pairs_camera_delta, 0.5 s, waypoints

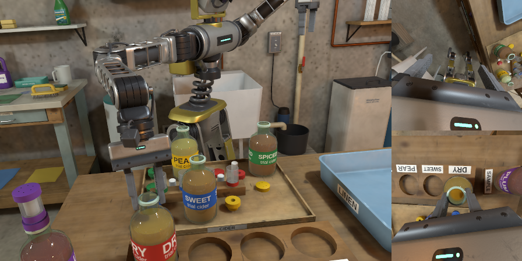R -92 135 580, 15 98 10, -94 18 -29, 40. L 408 -369 1098, 5 92 38, -57 34 -74, 110. Base. Camera 529, -5 -92 -38

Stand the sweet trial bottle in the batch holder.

R: position x=+0 y=-1 z=+1 rotation rx=+0.2 ry=-0.4 rz=+0.3 grip=+24 | L: position x=+0 y=-1 z=+1 rotation rx=-0.1 ry=+0.0 rz=+0.0 | base forward=-1 left=+0 turn_left=+0.0
